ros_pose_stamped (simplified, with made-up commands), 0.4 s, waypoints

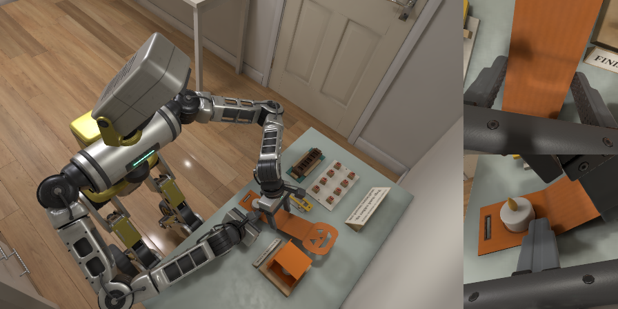R 420 175 16, 2 87 -49, 100 -2 0, 0. L 484 214 34, 41 2 -91, 5 -100 0, 71. Base. Camera 604 -254 944, -35 48 -80, 75 66 7
right_pose: {position: {x: 0.4204, y: 0.1753, z: 0.0163}, orientation: {x: -0.617, y: -0.603, z: -0.361, w: 0.353}}
right_gripper: {position: 0.0000}
left_pose: {position: {x: 0.4842, y: 0.2140, z: 0.0339}, orientation: {x: -0.978, y: -0.022, z: -0.207, w: 0.006}}
left_gripper: {position: 0.0710}
base: {forward: 0.0000, left: 0.0000, turn_left: 0.000}

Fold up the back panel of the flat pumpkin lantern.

right_pose: {position: {x: 0.4203, y: 0.1745, z: 0.0106}, orientation: {x: -0.620, y: -0.605, z: -0.355, w: 0.350}}
left_pose: {position: {x: 0.4862, y: 0.2143, z: 0.0321}, orientation: {x: -0.981, y: -0.023, z: -0.192, w: 0.004}}
left_gripper: {position: 0.0840}
base: {forward: 0.0001, left: 0.0000, turn_left: 0.000}
